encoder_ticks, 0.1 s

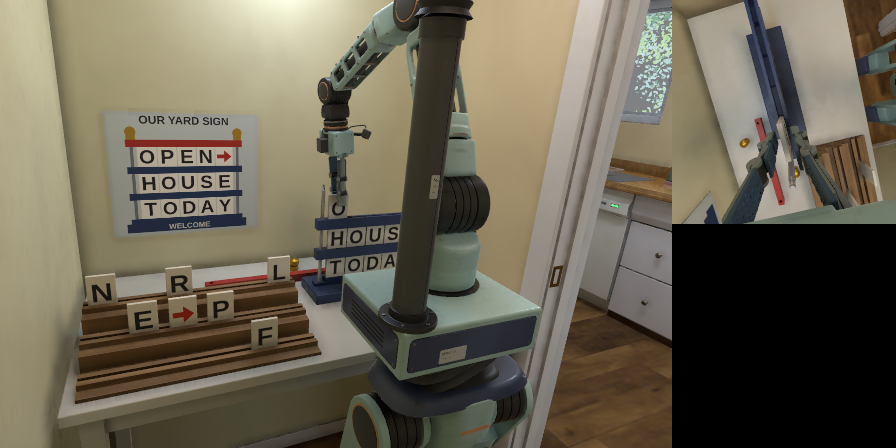R joints 2 18 8 104 -10 59 -80, 485 9 289, 0 -10 -99, -100 -2 0, 24. Torso joints 434. Base. Camera -571 482 572, 87 -39 -30, -39 -92 6
2071,2249,2141,3233,1936,2723,1137,24,434,0,0,2048

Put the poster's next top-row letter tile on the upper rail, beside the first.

2072,2223,2145,3198,1944,2783,1129,24,434,0,0,2048
